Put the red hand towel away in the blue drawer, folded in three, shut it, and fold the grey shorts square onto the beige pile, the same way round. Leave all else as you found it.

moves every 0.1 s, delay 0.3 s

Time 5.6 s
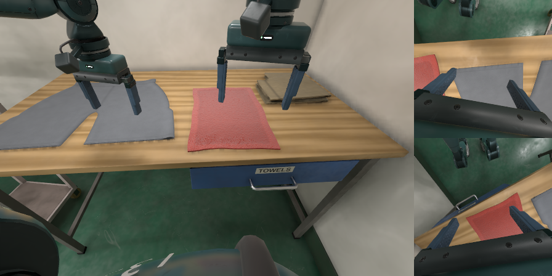C541 R523541324500600501402499522110e585497282 L443557345500600501402500522110e396496287 E513542

hold
E510500
E535500
E568501
E597501
E611502
E606501
E582501
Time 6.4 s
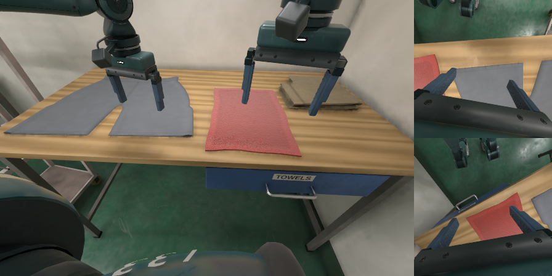C541 R544541317500600501410499543110e595497262 L471557355501600501410500544110e412496309 E526542

hold
hold
hold
hold
hold
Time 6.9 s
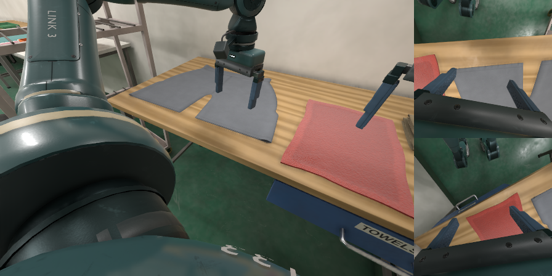C542 R575541293500600501434499575110e600497223 L523557358501600500434500575110e450495338 E550542

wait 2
E496501
E479504
E450509
E417514
E387519
E364523
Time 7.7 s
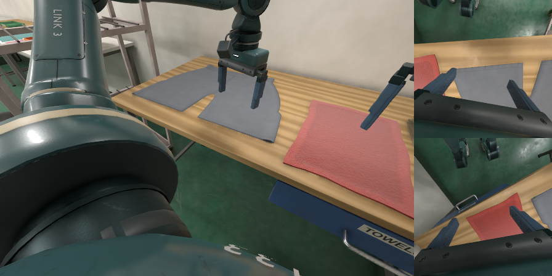C542 R570540299500600501429499571110e600496230 L514557359501600501429500571110e443495335 E546543

E350526
E347527
E355525
E373522
E401517
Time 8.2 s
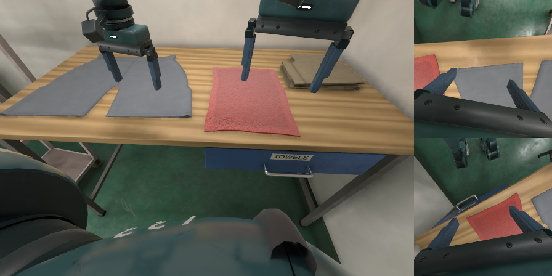C548 R518538327500600501401499516110e582494289 L436555343500600501401500516110e393493282 E510549

E435512
hold
hold
hold
hold
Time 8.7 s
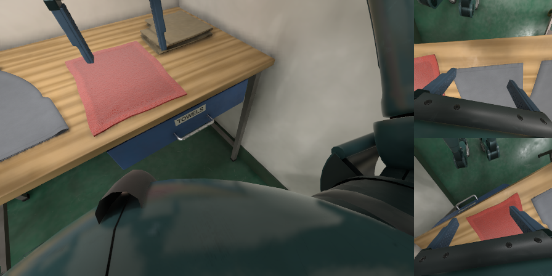C554 R462536321499600500409499458110e536493325 L385553289500600501409500458110e383491214 E476555

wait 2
R501500500500501500500
R504501502500507499500
R508501504499514498495
R510501505499517498500
R510501505499518498500
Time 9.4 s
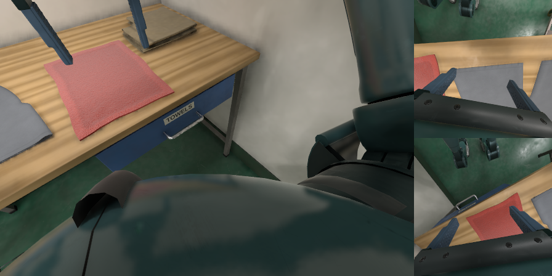C555 R461536320499600500409500458110e535492326 L384553287500600501410500457110e384491212 E475555

R510502504500517498500
R510502504500517498495
R510502504499517498500
R510501505499517498500
R509501505499517497500e506495498
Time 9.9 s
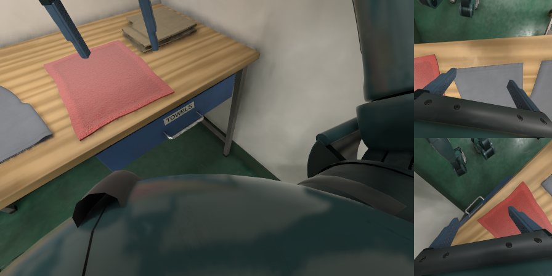C555 R466537322503600499401503489101e539491326 L384553287500600501410500457110e384491212 E475555

R509501505499518497495e506495497
R510501504499518498500
R510502505499517498500
R510501505500517498500
R510501504500517498495
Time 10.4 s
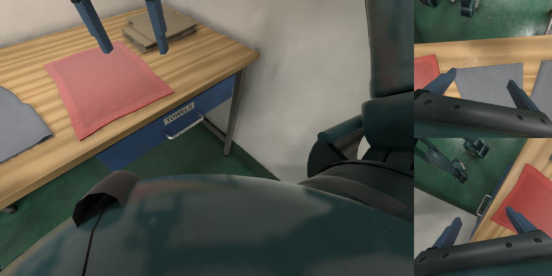C555 R471538325506600495403507522095e543490325 L384553287500600501410500457110e384491212 E475555

R510501504499517498500
R509502504499517498500
R509502505499517498500
R510501505499517498495e508496498
R510501505499517498500
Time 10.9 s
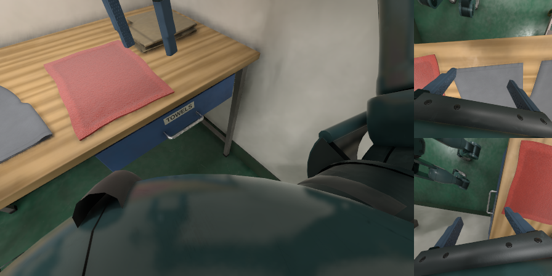C555 R477539328508599491417511554090e547489326 L384553287500600501410500457110e384491212 E475555

R509501504500517498500
R510502504500517497500
R510502504499517497495
R510502505499517498500
R510501505500517498497
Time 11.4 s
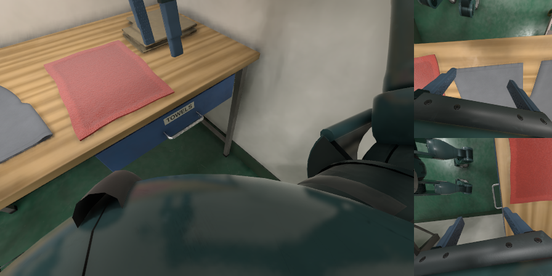C555 R482539330508599488437515576085e552488325 L384553287500600501410500457110e384491212 E475555

R510502504500517497500
R510502504500517495500e504495496
R511502505500517494500
R511502505501517494495
R511503504500517495500
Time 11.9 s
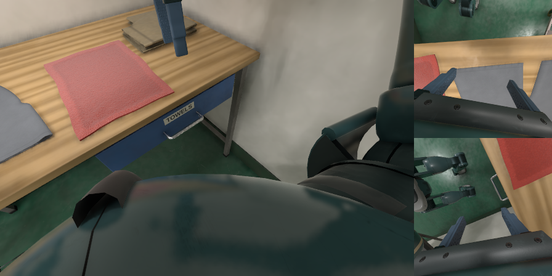C555 R487541332508598484465518592077e555488324 L384553287500600501410500457110e384491212 E475555

R510503504500517495497
R510503504501517495500
R511502504501518494497
R511502504500517494500
R510502505500517495500e502496496
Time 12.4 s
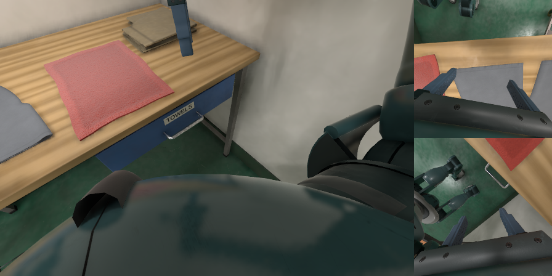C555 R493542335513597481498520598069e558487323 L384553287500600501410500457110e384491212 E475555

R511503505500517495500
R511503504501517494495
R511503504501517494500
R510502504500517494497
R511502504500517495500
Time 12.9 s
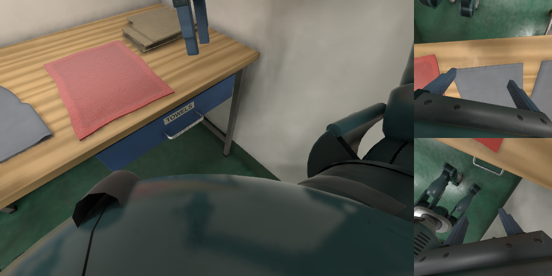C555 R499543338515596476532518593062e559485322 L384553287500600501410500457110e384491212 E475555

R511503505501517495500
R511503505501517494500e506503501
R510502504500518494495e507505503
R510503504500518495500e507505503
R511503504500517495497e508506503
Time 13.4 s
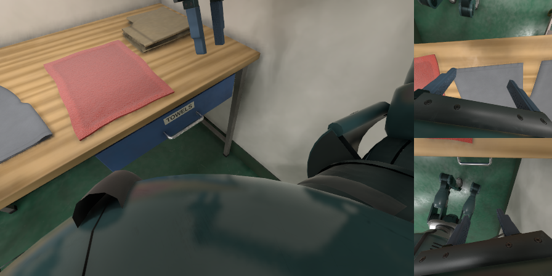C555 R505545340517594472564511576058e562485322 L384553287500600501410500457110e384491212 E475555

R511503504500517494500e509509505
R510502505501516495500e509509505
R506501503501510497500e506506503
hold
hold
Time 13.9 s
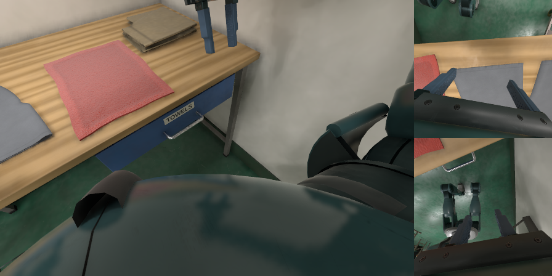C555 R510546342516593467585504553050e567489324 L384553287500600501410500457110e384491212 E475555

hold
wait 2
L498499502502500501500
L497498504504499503500
L495497506505498504500e503496496
L494495508507498505500e504494495
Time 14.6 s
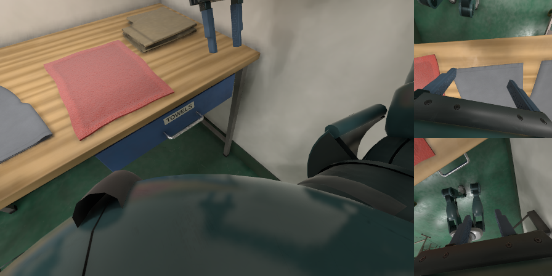C555 R511546343516593466587503548050e567490324 L384553287500600501410500457110e384491212 E475555

L493493510509498506500e504494493
L491491511511498507500e505494491
L490489513513498508500e506493489
L490485515515498509500e506493487
L490482515517498509500e507493485
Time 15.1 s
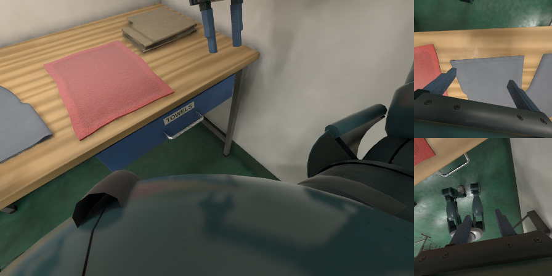C555 R511546343516593466587503548050e567490324 L380549292489598516412497453110e386489209 E475555

L491479515519499509500e508493483
L492475516520501509500e509493482
L494472515521502509500e510493481
L496470512522503509500e511494478
L500469509522504509500e512496475
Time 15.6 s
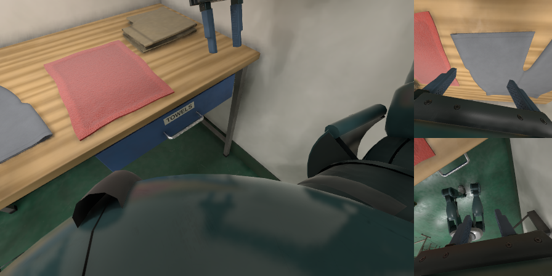C555 R511546343516593466587503548050e567490324 L375539300472584546413498451110e390485201 E475555

L503470504522506509500e512498474
L505475499520508508500e512500472
R500500500 L507482493518510507500e512503471
L509490489515510506500e510508470
L510494486514511505500e507513471
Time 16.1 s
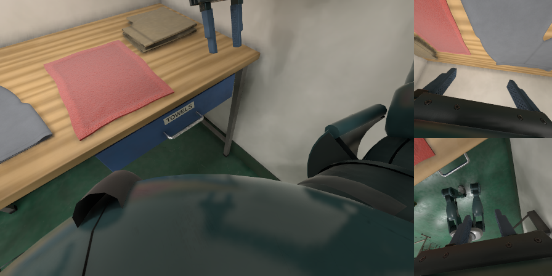C555 R511546343516593466587503548050e567490324 L376523303467554577409502460110e396483187 E475555

L509496485514512504500e503519471
L508493487515514503500e498526472
L508488490517516504500e492534476
L508483494520517506500e486541481
L509481497521518507500e481546488
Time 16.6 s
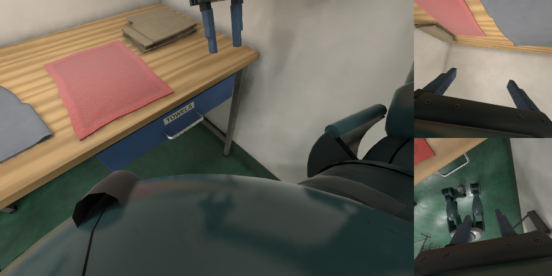C555 R511546343516593466587503548050e567490324 L380520297480530593402501478110e399492171 E475555

L512481500521519509500e478548497
L517484502520520511500e476548506
L522488504520521513500e475546515
L529494506518523514500e475542523
L536500507516524516500e476535529
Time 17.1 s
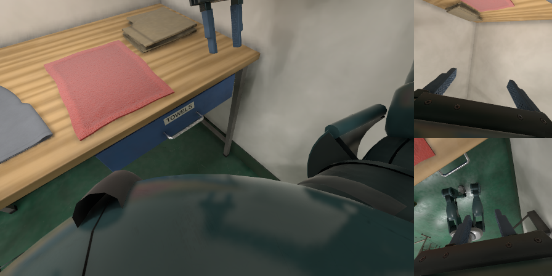C555 R511546343516593466587503548050e567490324 L387510295516490598402486514110e389516167 E475555

L542505508514525518500e477527535
L547511507513525520500
Re499500500 L549517506511526521500e483515543
L549521504509526523500e484508545
Re500500500 L550526503508527527500e488498548
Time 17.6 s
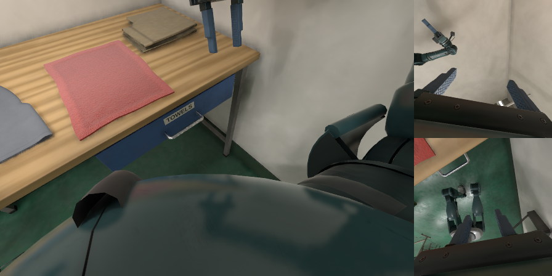C555 R511546343516593466587503548050e567490324 L407511299562477575427449545110e377533183 E475555

Re500500500 L545532501506526528500e491491546
L537533498504525528500e495486543
L528535497502523529500e498482540
L519536496501522530500e501477536
L510535496500520530500e505472535
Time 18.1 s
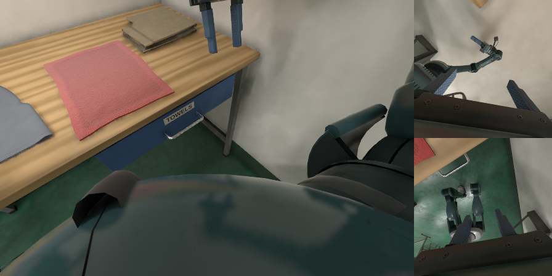C555 R511547343516593466587503548050e567490324 L431526300593509534486421559110e371532207 E475555

L501532496499518530500e507471530
L493528496497516530500e509471527
L486523496497514529500e511470523
L481518497497512528500e512471519
L477512497496510527500e513472516
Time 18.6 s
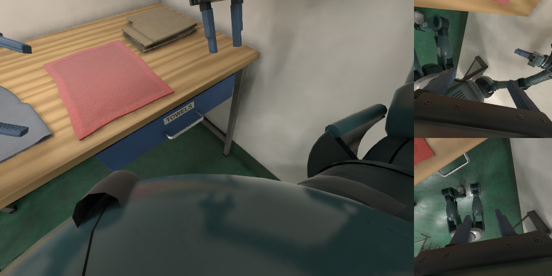C555 R511546343516593466587503548050e567490324 L436542298583556503545430555110e373518225 E475555

L475508498496508525500e514472513
L475503498496506523500e514474510
L476499498496505521500e513478508
L477497499497504518500e511482507
L480496499497503515500e510484505
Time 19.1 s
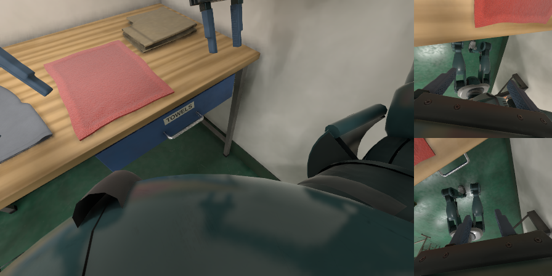C555 R511546343516593466587503548050e567490324 L425549297545588485582466547110e380502233 E475555

L483495499498501513500e509486503
L487495498498501510500e507490502
L491495499498501507500e505494502
L494497500499500504500e503496501
hold
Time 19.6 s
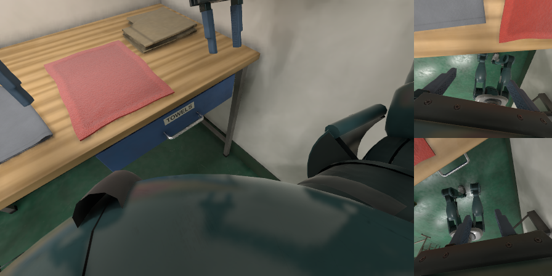C555 R511547343516593466587503548050e567490324 L413547296515596478590496543110e385495236 E475555

hold
hold
B502500502
B511498508
B524496516
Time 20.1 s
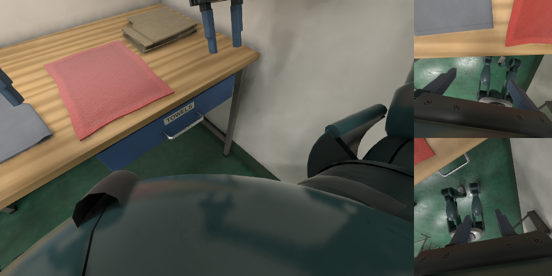C555 R511547343516593466587503548050e567490324 L412546296511597477590500543110e386494236 E475555

B537494525
B547492533
B555491539
B560491543
B562491544
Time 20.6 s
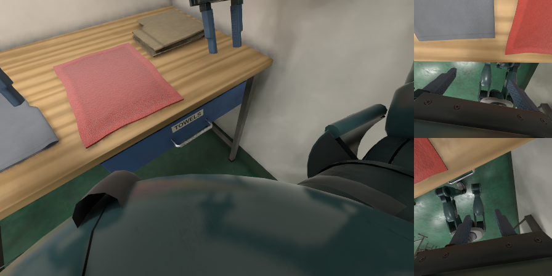C555 R511546343516593466587503548050e567490324 L412546296511597477590500543110e386494236 E475555

B561491543
L500500499 B557491539
B549492534
B539494528
B528496520
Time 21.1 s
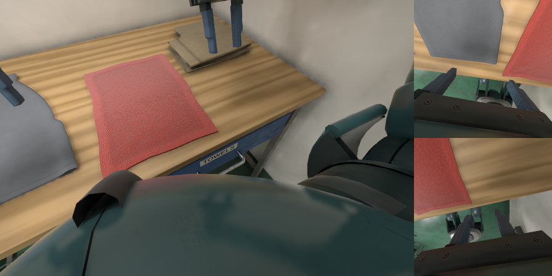C555 R511547343516593466587503548050e569490320 L412547296511597477590500543110e387494235 E475555

B515498511
R501500499500500500500
hold
R500499499
hold
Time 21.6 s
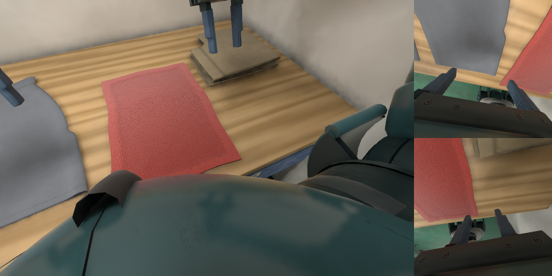C555 R511547343516593466587503548050e567490324 L412547296511597477590500543110e386494236 E475555

hold
R500500500
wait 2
E508497
E529491
E554484
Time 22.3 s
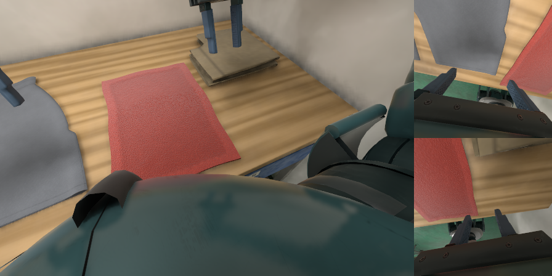C555 R511547343516593466587503548050e567490324 L412547296511597477590500543110e386494236 E475555

E567480
E557483
hold
hold
hold
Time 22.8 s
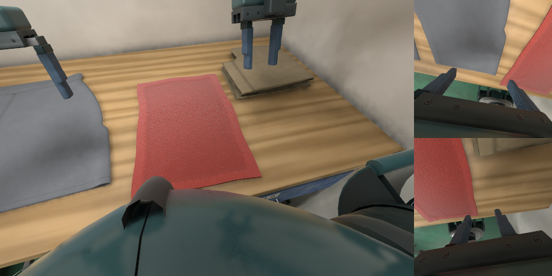C550 R537548336507593463596503526050e587491305 L429548314505597475598500520110e390495263 E489551

hold
hold
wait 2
R495505511503501500500 L508506513502500500492
R490511522506501501500 L517512527504500501484
R488515527507501501500 L521514533505500501500
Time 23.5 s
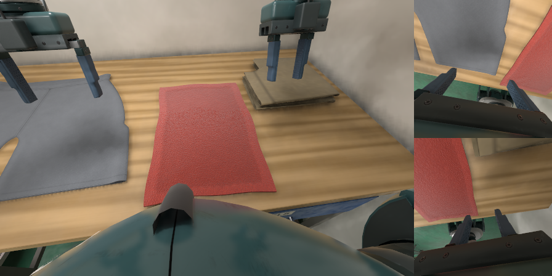C550 R543548334505593463598503521050e591491300 L434548318504597474599500515110e392495268 E492550

R489514527507501501500 L520513532505500501488
R488513526508501500500 L519513531505501500500
R488514526508502500497 L520514532505501500492
R489514527508502501500e493515513 L520514532506500501500
R489513527508501501500e494517513 L520514532506500501492
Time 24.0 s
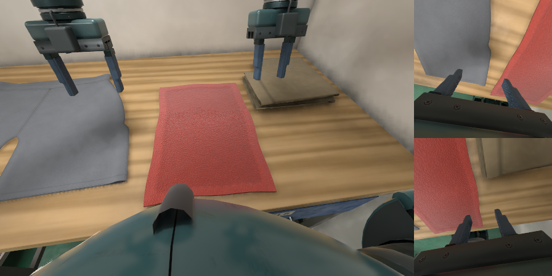C550 R536556349504597476598501519049e584494306 L445555336503598483599500514082e402497281 E492550

R489514526508501501500 L520514532505500500500
R488513526507501501500 L519514532505500500493
R488513526507502501500 L519513532506500501500
R488514526508502501500 L520513532506500501492
R488514526508501501500 L520514532505500501500
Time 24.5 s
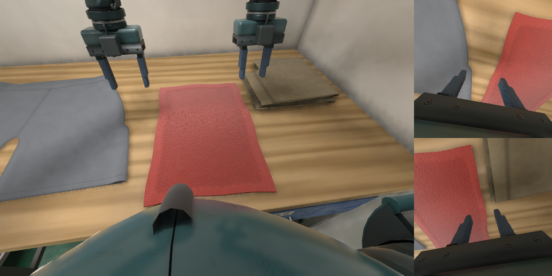C550 R530563363501599489599500516047e578501312 L455563353501600492599500514063e415502292 E492550

R489514526507501501500 L519514531505500501497
R491517525506501501500 L515517528505501501500
R492520523506500500500 L509520525506501500497
R492522522505500500500 L506522524505500500500
R492522522505500501500 L506522524505500501497
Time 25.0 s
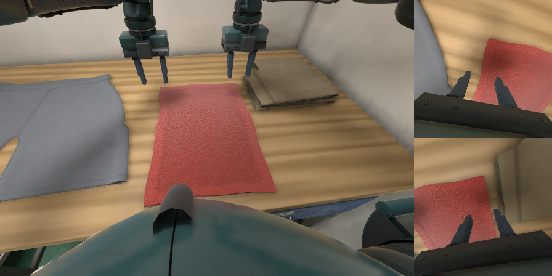C550 R524571377500600501599500514047e570507316 L464571370499600501599501514049e431511301 E492550

R493522522505500501500 L507522524505500501500
R493520520505500501500 L506520523505500500500
R495512512 L503513514
R499504504
hold
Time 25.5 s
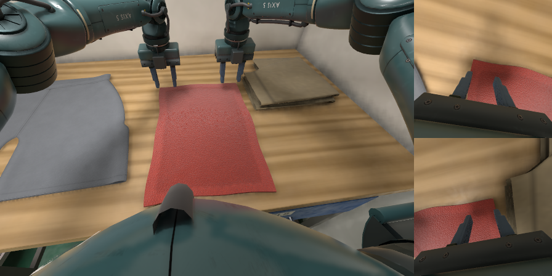C550 R520583388498600510599500514047e562516320 L467583382499600509599500514046e444524305 E492550

R500500500
hold
L500500500
R500503500 L501503500
R499506500 L502506501
R499508500 L502508501
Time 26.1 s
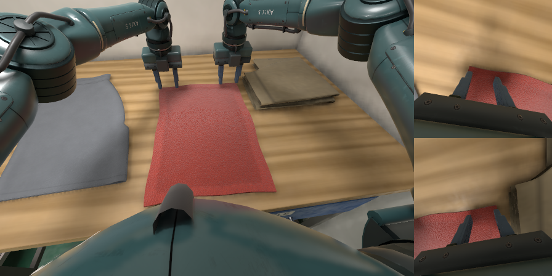C550 R519583388498599510599500514047e561517321 L467583382499600510599500514046e445525305 E492550

R499507500 L501508500
R499506499 L500506500
R499504499 L500505500
R500504500500500500497 L500506500
R500505501 L500507500
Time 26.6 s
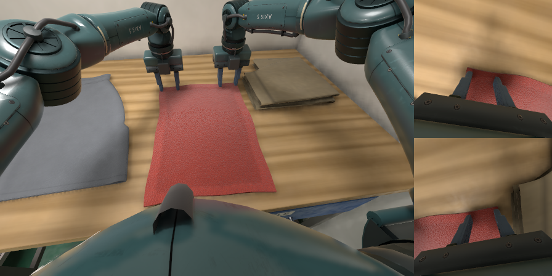C550 R519586388498599510599500514047e561519321 L468586383499599510599500514046e446527306 E492550

R500505500
L500507500500500501500
hold
hold
hold
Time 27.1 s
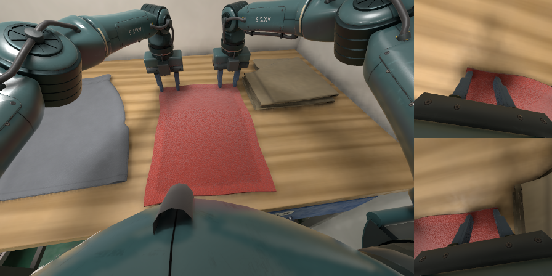C549 R519586389498599511599501514044e561519322 L468586383499599511599500514046e445527306 E492550

R501505501500500499503
hold
R500505500499500500497
hold
R500505500499500499490
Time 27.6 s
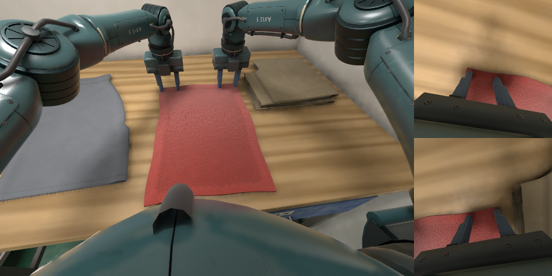C549 R519586389498599511599500514047e561519322 L468586383499599511599500514046e445527306 E492550

R501505501500500499500
R501505501500500499509
hold
hold
hold
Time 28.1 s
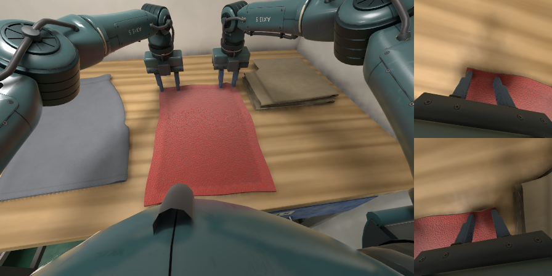C549 R519586389498599511599500514041e560519322 L468586383499599511599500514046e445527306 E492550

R500504501500500500491
L500505500
R499503500499500500490 L500503500499500500494
R498502500 L501503500
R498502500500500499496 L502503500500500500490
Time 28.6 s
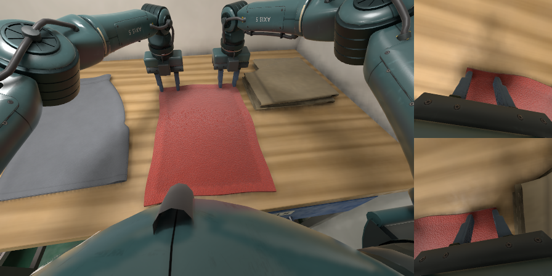C549 R519586389498599511599500514037e561519321 L468586383499599511599500514046e445527306 E492550

R497502500 L503503501
R497502500500500500495 L502503501499500501493
R497503500 L503503501
R498503500500500500496 L503503500500500500494
R497502500 L504503500
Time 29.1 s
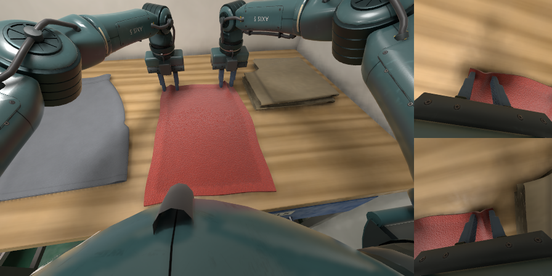C550 R517586388499599511599500514022e559519321 L469586383499599510599500514028e447528306 E492550

R497502500500500500496 L503503501500500500494
R497503500 L504503501
R498503500500500500495 L503503500499500500494
R497502500 L504503500
R498502500499500500497 L504503501500500500497
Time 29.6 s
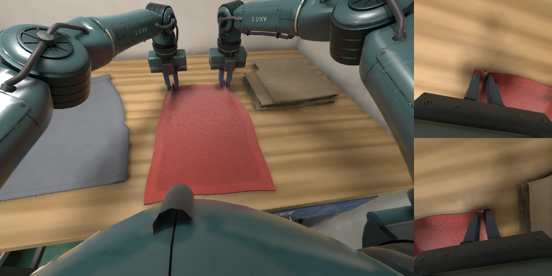C550 R516586388498599511599500514010e559519321 L471586383499599511599500514012e449528306 E492550

R497503500
R498502500 L502503500
L502503500
R499502500500500500500
R499502500500500500496
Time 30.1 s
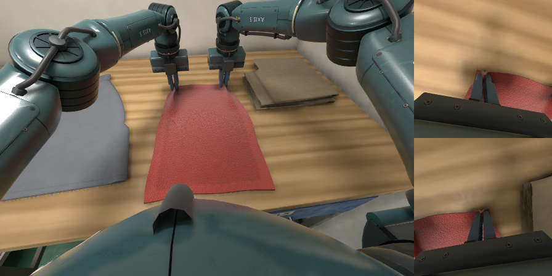C550 R515586388498599510599500514005e558520322 L472586383499599511599500514006e451529306 E492550

hold
hold
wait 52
R499494499502500500500 L501494499502500500500
R499485498504500501500 L502485498504500501500
R500479496505500501500e510478494 L500479496505499501500
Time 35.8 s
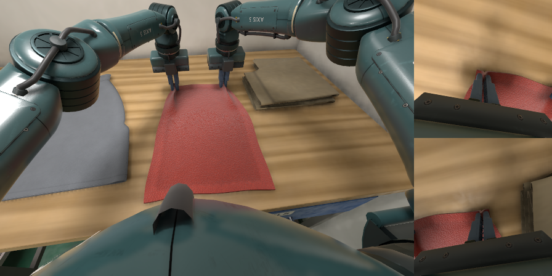C550 R515586388499599510599500514004e558520321 L472586383499599511599500514006e452529306 E492550

R501478494505500501500e511478493 L501479494504500500500e483473495
R501480492505500501500 L500480492504500500500
R502480490504501501500 L501480490505500501500
R502481488504501501500 L501481488505500501500
R502483486504500501500 L501482486504500500500
